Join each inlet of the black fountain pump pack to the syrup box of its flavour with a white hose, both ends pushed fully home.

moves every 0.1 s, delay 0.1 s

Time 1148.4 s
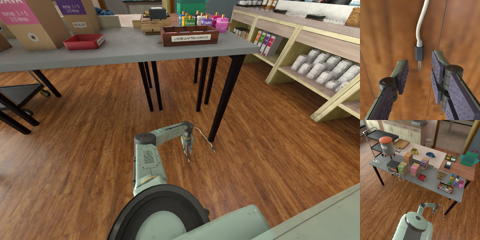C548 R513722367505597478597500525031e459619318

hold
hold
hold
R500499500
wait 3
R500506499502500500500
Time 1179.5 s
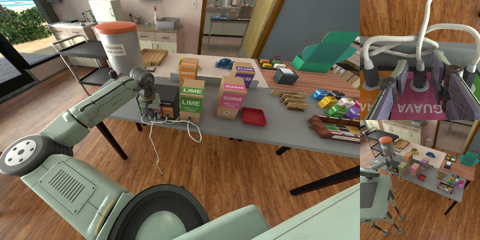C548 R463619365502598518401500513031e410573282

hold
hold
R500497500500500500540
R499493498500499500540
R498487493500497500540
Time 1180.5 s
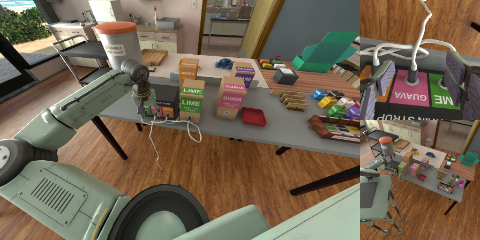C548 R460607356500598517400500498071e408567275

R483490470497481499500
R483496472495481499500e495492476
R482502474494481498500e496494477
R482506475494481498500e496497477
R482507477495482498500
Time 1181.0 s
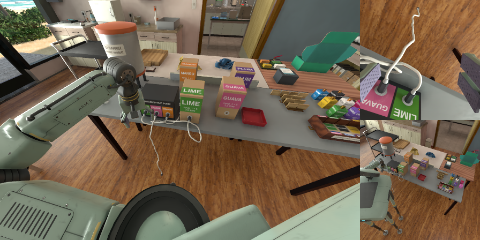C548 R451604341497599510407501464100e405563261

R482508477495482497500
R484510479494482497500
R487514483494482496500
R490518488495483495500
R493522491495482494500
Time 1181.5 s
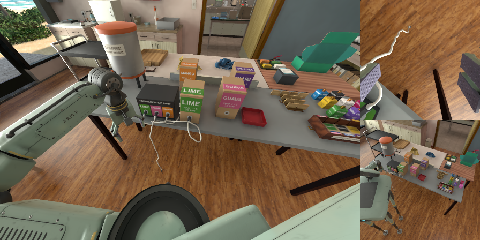C548 R443610330502600500424502435100e403565250

R497526495495483493500e499512495
R500530498495483492500e499514497
R501530500495483492500
R500530500495483492500
R501531500496483492500
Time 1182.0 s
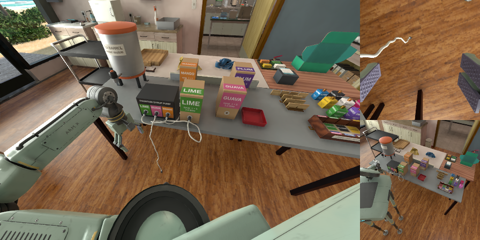C548 R442625328517598494448503414100e403573247

R501531500496483492500
R501531500496483492500
R501530500496484492500e501520492
R501530501497484491500
R501530501498484490500
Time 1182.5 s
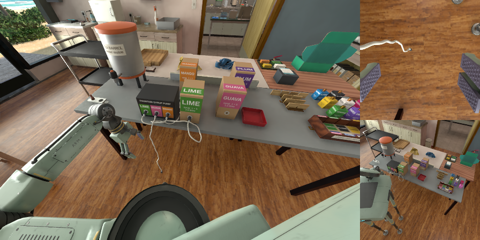C548 R442641328533594494477502403100e403586244

R501531502499484489500
R501532502500485488500
R501531503501486488500
R501531503501485488500e510531483
R501531503501485487500e511529483
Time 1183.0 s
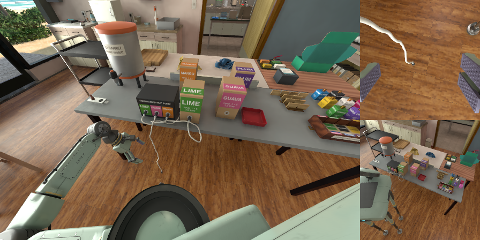C548 R443658329553585505505503400100e406602237

R501532503502486487500
R501532503502486487500
R502532504502487487500
R501531505503490486500
R502532505504492485500
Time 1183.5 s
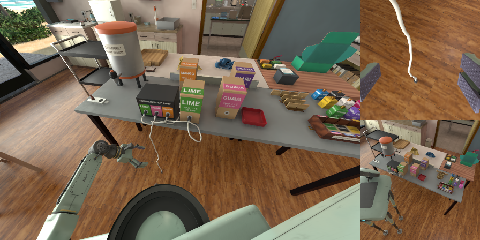C548 R444674331569569523530501405100e413619229

R502532506505495484500
R502533506506498483500
R502532507506499483500
R502531507506500484500e516523525
R502527506505500486500e513517526
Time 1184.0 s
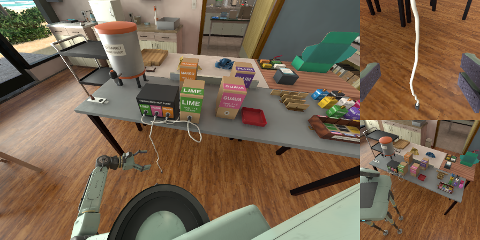C548 R445691335584542533537500407100e425637233

R501522505504500489500e511513524
R500515503503499493500e508509517
R501509502502499496500e505505510
R500504501501500498500e502502505
hold
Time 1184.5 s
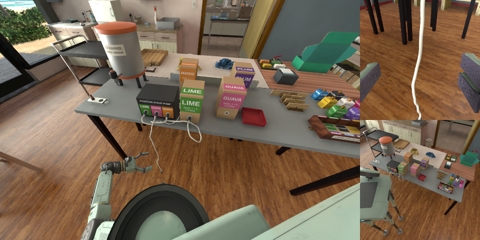C548 R445700336590526536537500407100e430644244

hold
hold
hold
R500503500
R500508500e500508499
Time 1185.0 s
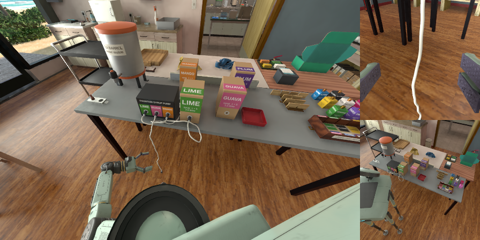C548 R445700336590526535536500407100e430644245

R501514500e500515499
R500519500e500520499
R500523500e501521501
R500527500e501523503
R500525500e501522501
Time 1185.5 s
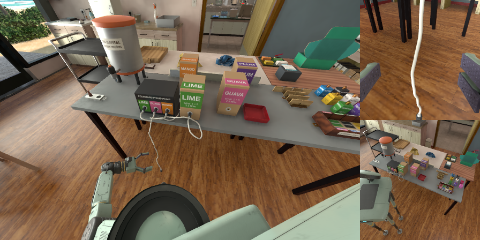C548 R445701336590526535536500407100e430643245

R500521500e500521500
R500520500e500521499
R500522500e500522500
R500522500e500522500
R500522500e500522500
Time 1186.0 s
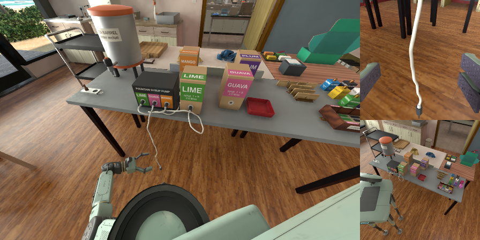C548 R445702336590526535536500407100e430643246

R500522500e500522500
R500522500e500521500
R500520500e500521499
R500521500e500521500
R500520500e500520499
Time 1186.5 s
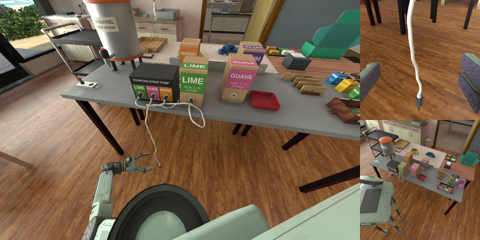C548 R445702336590526535536500407100e430643246

R500520500e500520500
R500519500e500520499
R500520500e500521499
R500519500e499521498
R499516500e498520496
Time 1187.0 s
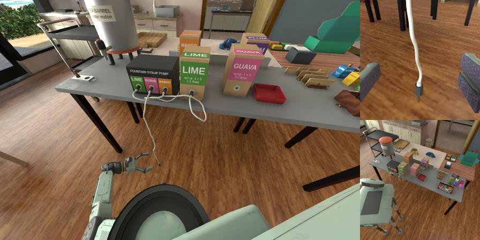C548 R445702336590526535536500407100e430643245

R499510500e499514497
R500505500
hold
hold
hold
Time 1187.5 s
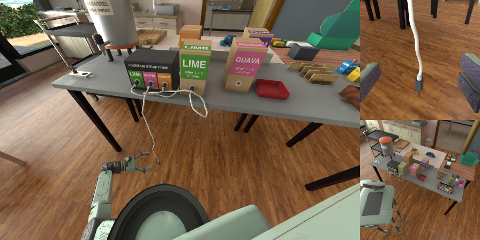C548 R445700336590526535536500407100e430644245

R500500500
R500501500500500500460
R501504501500500500460
R502509501500500501460
R504517502500500502460
R506523502500500503460
R508526503499499504460
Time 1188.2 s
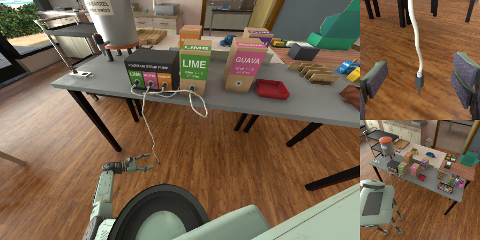C548 R446704337590527535536500407079e431645246

R509525504499499504460
R512520505
R514515506
R515510506500500501500e503503503
R514506506
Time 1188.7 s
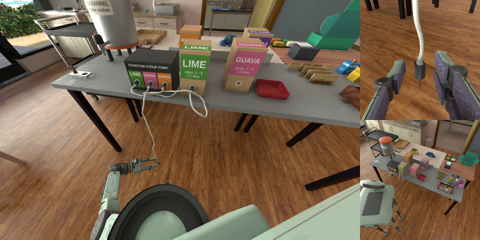C548 R451715339588531535537501407034e435648251

R510504504
R507502502
R503501501
hold
hold
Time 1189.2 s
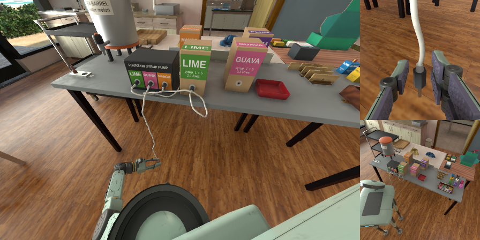C548 R456717341588532535537501407030e436649251

R500500500500500500470
hold
hold
hold
hold
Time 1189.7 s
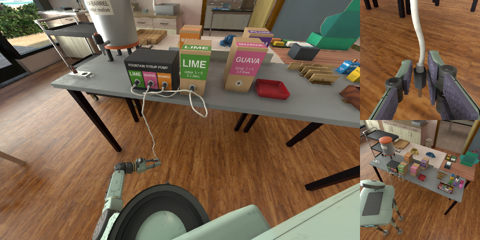C548 R456717341588532535537501407017e436649251

hold
hold
hold
R498498499500500501500
R495494498499500502500
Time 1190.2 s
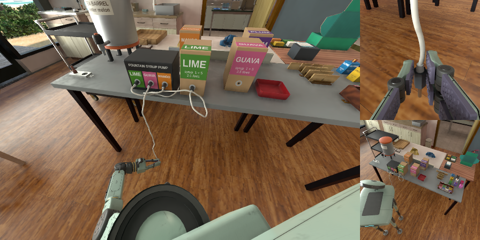C548 R456717341588532535537501407016e436649251

R490488496498500505500
R487482494497500507500
R481475491496500509500
R477469489495500511500e477477475
R474465488494500513500e474470474
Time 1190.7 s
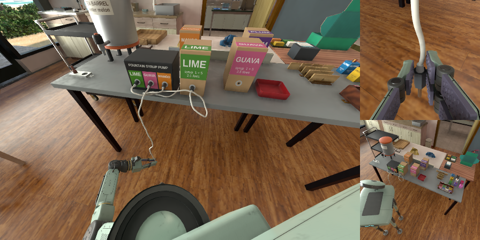C548 R449708338583545534537501407016e431644242

R473462487494501514500e474466477
R472460486494501515500
R472458486494501515500
R475456488495503515500
R478454489495504515500e478457492
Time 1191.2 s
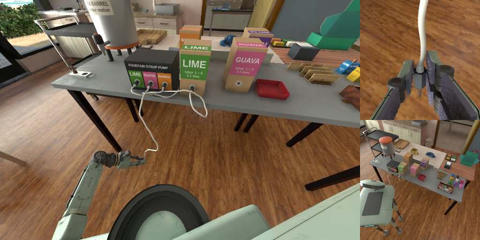C548 R435687331568569527536501407016e418627230

R484452491495506514500e479455496
R486450491496507515500e482455497
R490448492497509514500e485456500
R491445493497510514500e486452504
R493447494497510514500
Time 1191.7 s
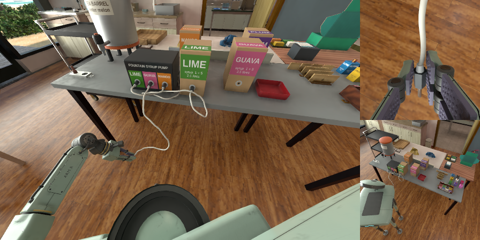C548 R427661326548586514523503403016e408603227

R493447494497510514500
R495447494497510514500
R498447494498511513500
R501449494499512512500e499458506
R504451495500513510500e501460506
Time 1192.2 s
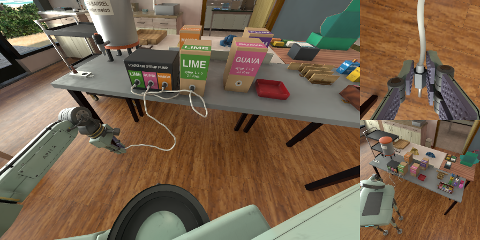C548 R425632322526597503504502400016e404580230

R508451497501515510500
R512452497501516508500
R515454498501517507500
R516455498502517507500e504474507
R517455498502517507500e505473506
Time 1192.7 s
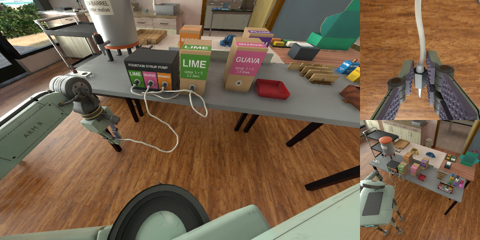C548 R430607321510600500475503403016e405562233

R517454498502518507500e506473507
R518456498502518506500e506477508
R519456499503518506500e506479509
R523460499503517506500e506480510
R527464500502518505500e506481513
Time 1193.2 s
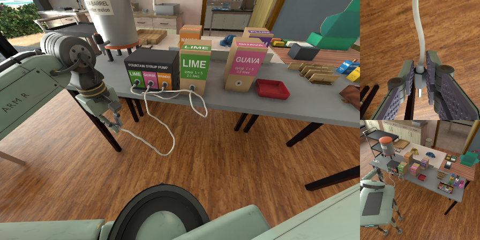C548 R440583320497600504445502416016e408549237

R531470500502518504500
R535473501503518503500
R539477502503518502500
R542480502503519502500
R544481502503519502500e508485524
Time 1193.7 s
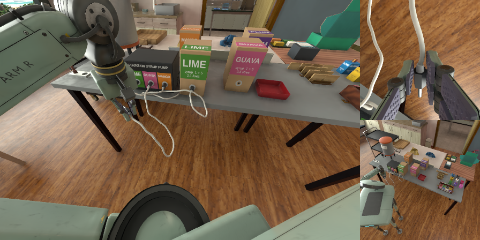C548 R458568320493599511421501439016e411541245

R544482502503519501500e510484524
R544483503503518501500
R544485504503518501500
R546487504503518501500
R547490504502517500500
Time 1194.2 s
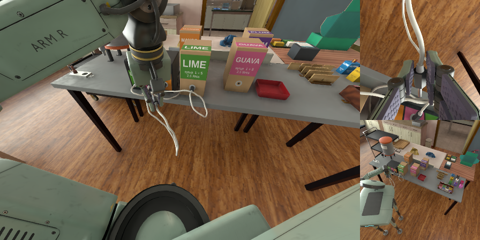C548 R482559322494598519405500469016e416533259

R547493505502517500500e517492537
R548496506503516500500e518498543
R545499506503515500500e519501544
R541499506502513499500e520505544
R533500505501511499500e517505534
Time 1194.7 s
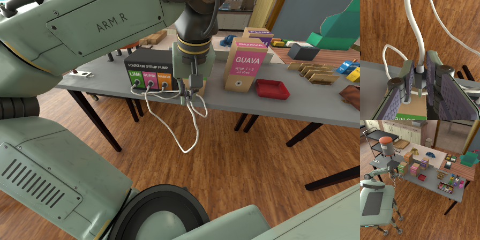C548 R506557324499597524400500498016e426529280

R527501504501509499500
R518500502501506500500
R511499501501503500500
R505500501
hold
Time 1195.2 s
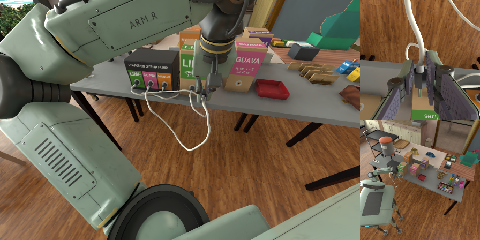C548 R517556326502597525400500510016e433529291

hold
hold
R505500501500501500500e503502507
R512501503e509504515
R524503506500502500500e519503524
R534504509500503500500e529505533
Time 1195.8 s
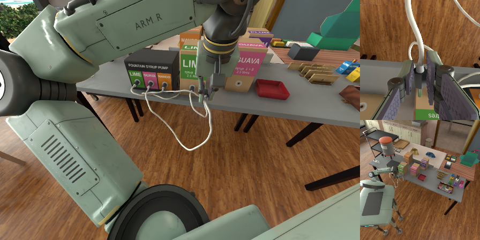C548 R520557327503597526401500510016e435529294

R544504511500503500500e538503537
R550506512501504499500e542500533
R551507514501504499500e545506534
R547509516501503499500e543508529
R540513521500502499500e536507521
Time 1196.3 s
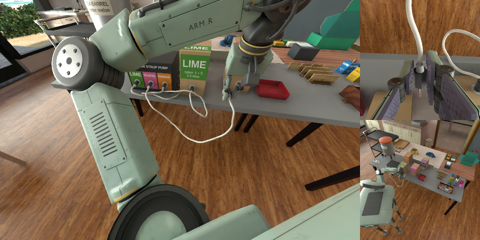C548 R542560333504597525401500516016e455531312

R533515524500502499500e528505515
R526518528
R520520529
R513517526
R508513521
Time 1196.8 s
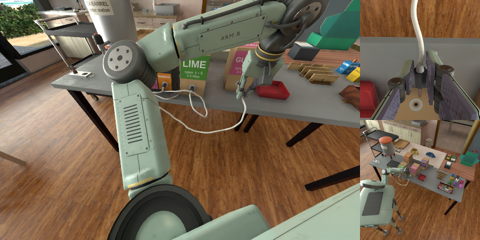C548 R559568346505597524402500519016e470535321

R504508514501500500500
R502505508
hold
R500501502
hold
